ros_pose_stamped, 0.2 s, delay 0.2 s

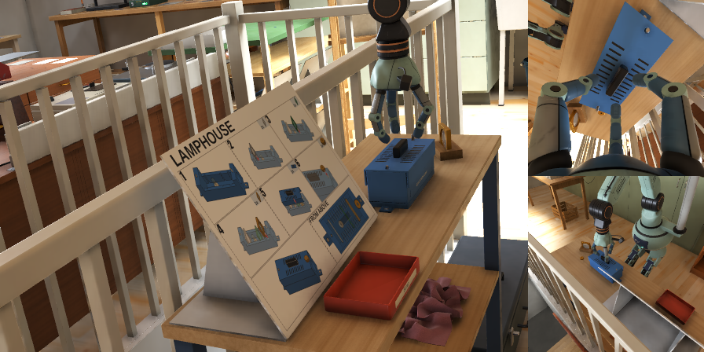R 466 95 124, -1 0 -100, 100 3 -1, 56, tips 0 -36 146, 31 18 147, -31 18 146. Base. Camera 12 1350 521, 50 -80 -33, -86 -48 -13
pose: {position: {x: 0.4663, y: 0.0954, z: 0.1235}, orientation: {x: -0.696, y: -0.718, z: 0.002, w: 0.004}}
gripper: {position: 0.0555}
thumb: {thumb_x: 0.0000, thumb_y: -0.0357, thumb_z: 0.1463}
index: {index_x: 0.0309, index_y: 0.0176, index_z: 0.1467}
middle: {middle_x: -0.0314, middle_y: 0.0178, middle_z: 0.1463}
base: {forward: 0.0000, left: 0.0000, turn_left: 0.000}

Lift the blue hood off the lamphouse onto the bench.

pose: {position: {x: 0.4663, y: 0.0952, z: 0.1172}, orientation: {x: -0.695, y: -0.719, z: 0.002, w: 0.003}}
gripper: {position: 0.0559}
thumb: {thumb_x: 0.0000, thumb_y: -0.0363, thumb_z: 0.1462}
index: {index_x: 0.0309, index_y: 0.0176, index_z: 0.1468}
middle: {middle_x: -0.0316, middle_y: 0.0178, middle_z: 0.1462}
